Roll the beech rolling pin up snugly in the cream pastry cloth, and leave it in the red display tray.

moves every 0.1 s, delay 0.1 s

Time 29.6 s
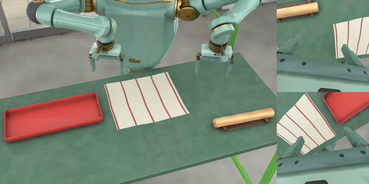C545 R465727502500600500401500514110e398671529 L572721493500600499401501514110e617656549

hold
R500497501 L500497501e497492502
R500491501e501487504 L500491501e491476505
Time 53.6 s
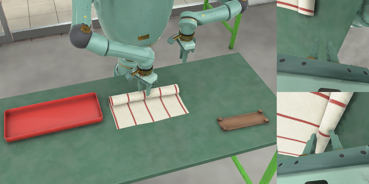C545 R505771512499600500425499566036e443681501 L552749549500600500472500596020e614694585

R509502471
R507504476
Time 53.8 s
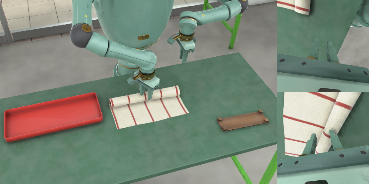C545 R506771507499600500425499566036e444681501 L552749549500600500472500596020e614694585

R506502482
R503493491
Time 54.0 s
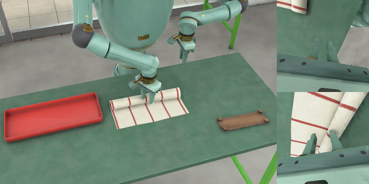C545 R507772502499600500425499566036e445681501 L552749548500600500472500596020e614694585

R500485500
R495487517
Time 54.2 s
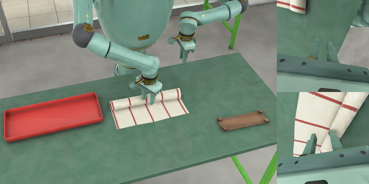C545 R508770500499600500425499566036e446680501 L552749548500600500472500596020e614694585

R490494532
R488498538
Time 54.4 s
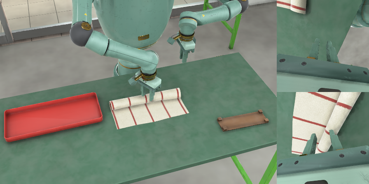C545 R506767507500600500425500566036e443678500 L552749548500600500472500596020e614694585

R489499536
R493500522
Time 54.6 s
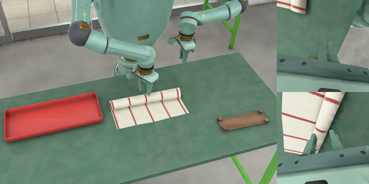C545 R504767514500600499425500566036e442678500 L552749549500600500472500596020e614694585

hold
hold
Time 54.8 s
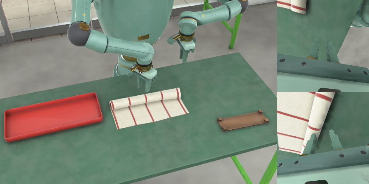C545 R503767517500600499425500566036e442678500 L552749549500600500472500596020e614694585

hold
R500505503
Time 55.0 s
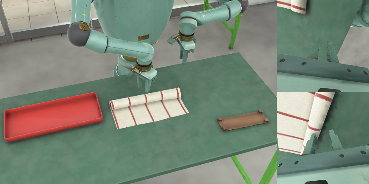C545 R503767517500600500425500566036e442678500 L552749548500600500472500596020e614694585

R499511506
R499511504
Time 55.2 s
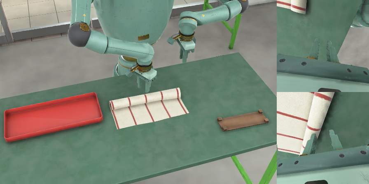C545 R503769518500600500425500566036e442679501 L552749549500600500472500596020e614694585

R500507500
R502503494
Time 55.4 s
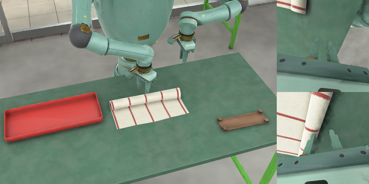C545 R503771518499600500425500566036e443681501 L552749548500600500472500596020e614694585

R504501487
R506501480
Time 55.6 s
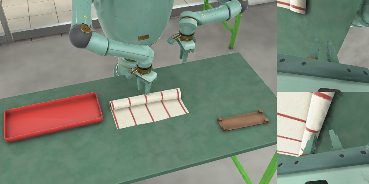C545 R503771517500600500425500566036e443681501 L552749549500600500472500596020e614694585

R507501476
R508502473
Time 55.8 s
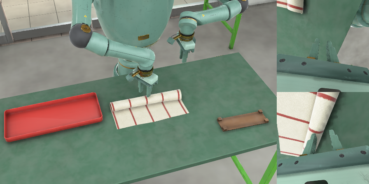C545 R505771512500600499425500566036e443681501 L552749549500600500472500596020e614694585

R508503470
R509502469
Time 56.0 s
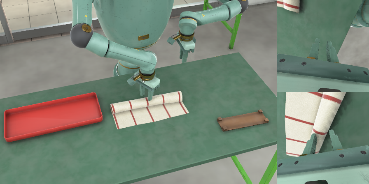C545 R506771506500600500425500566036e444681501 L551749549500600500472500596020e614694585

R509500470
R508499472500500499500
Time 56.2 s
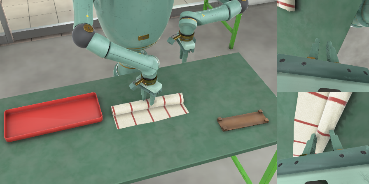C545 R508771499499600500425499566036e446681501 L552749549500600500472500596020e614694585

R508501474
R507502478
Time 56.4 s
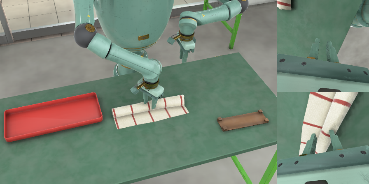C545 R510771491500600500425499566036e448681501 L552749549500600500472500596020e614694585

R505501483
R503494490
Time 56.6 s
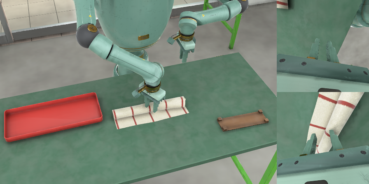C545 R511771488500600501425499566036e449681502 L552749549500600500472500596020e614694585

R500487499
R495488516
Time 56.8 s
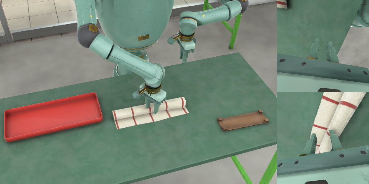C545 R512770487500600500425500566036e450681502 L552749548500600500472500596020e614694585

R491494531
R489498535
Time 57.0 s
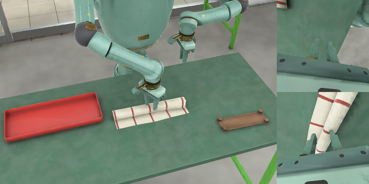C545 R510768492500600500425500566036e448679501 L552749548500600500472500596020e614694585

R490499532
R494499520
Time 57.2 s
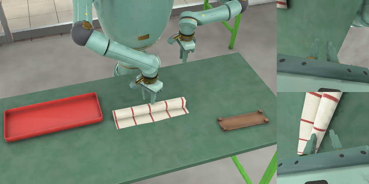C545 R508767499500600500425501566036e445678501 L552749549500600500472500596020e614694585

R498500507
R500500501
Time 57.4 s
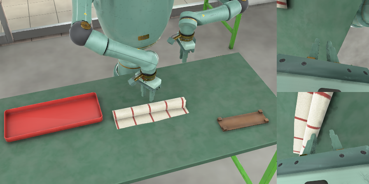C545 R507767502500600500425500566036e444678500 L552749549500600500472500596020e614694585

hold
hold
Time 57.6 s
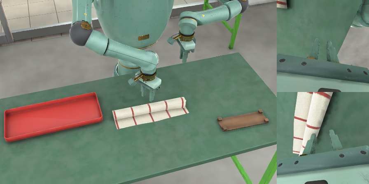C545 R507767502500600500425500566036e444678500 L552749549500600500472500596020e614694585

hold
hold
R500499501
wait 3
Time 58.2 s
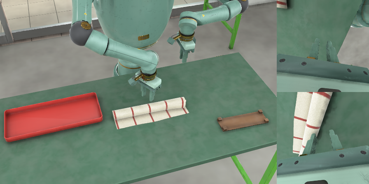C545 R507767503500600500425500566036e444678500 L552749548500600500472500596020e614694585

R500505500
R500511500
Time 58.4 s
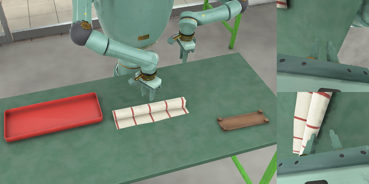C545 R507768503500600500425500566036e444678500 L552749549500600500472500596020e614694585

R500511500
R500507499
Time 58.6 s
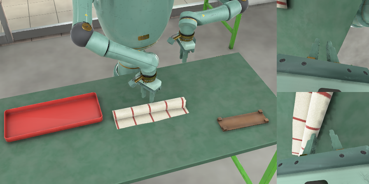C545 R507771502500600500425500566036e445680501 L552749548500600500472500596020e614694585

R502503493
R504501486
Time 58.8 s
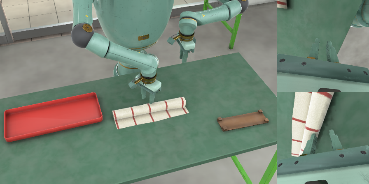C545 R508771502500600500425500566036e445680501 L552749549500600500472500596020e614694585

R506500480
R508500476
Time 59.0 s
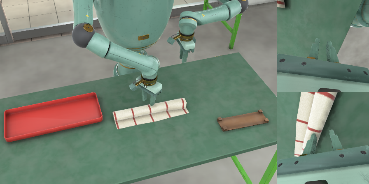C545 R509771498500600500425500566036e446680501 L552749549500600500472500596020e614694585

R508502472
R509502471
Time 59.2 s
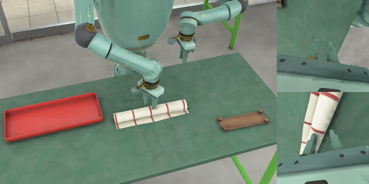C545 R510771492500600500425500566036e448681501 L552749548500600500472500596020e614694585

R509501470
R509499470
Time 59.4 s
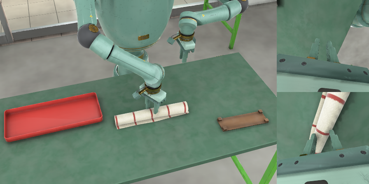C545 R512772486500600500425499566036e450682502 L552749549500600500472500596020e614694585

R509500471
R508501473
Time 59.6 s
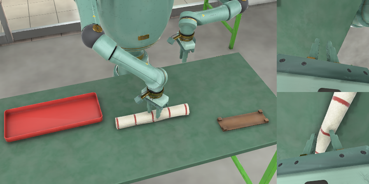C545 R514771479500600501425499566036e454683503 L552749549500600500472500596020e614694585

R507502478
R505501483
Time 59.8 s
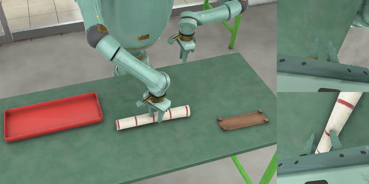C545 R516771472499600501425499566036e460684505 L552749549500600500472500596020e614694585

R503492491
R501483498499501499510
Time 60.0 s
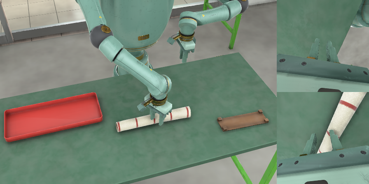C545 R516771470499600501425499566036e462685505 L552749548500600500472500596020e614694585

R499486503499508500500
R498494506500515500512
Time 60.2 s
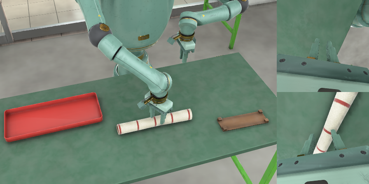C545 R516767470500600500429500570046e460682504 L552749549500600500472500596020e614694585

R498498507500518500500
R498499507500519500510
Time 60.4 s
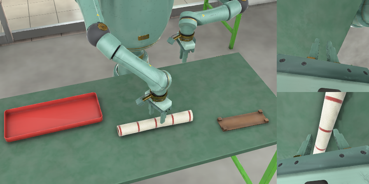C545 R516766471500600500436500577056e459682504 L552749549500600500472500596020e614694585

R497500508500519500500
R497499508500519500510
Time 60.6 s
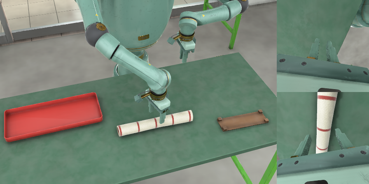C545 R516766473500600500451500587066e457681503 L552749548500600500472500596020e614694585

R498499508500518500500
R498499507501517500500
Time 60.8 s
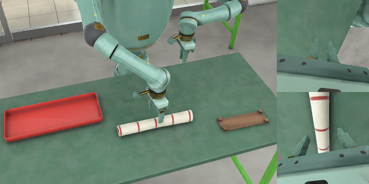C545 R515766475500600500464500593076e456681503 L552749548500600500472500596020e614694585

R499499505501511500500
R499500502
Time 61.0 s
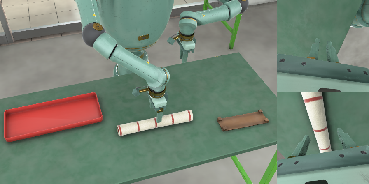C545 R515766476500600500472500596076e455681502 L552749548500600500472500596020e614694585

hold
hold
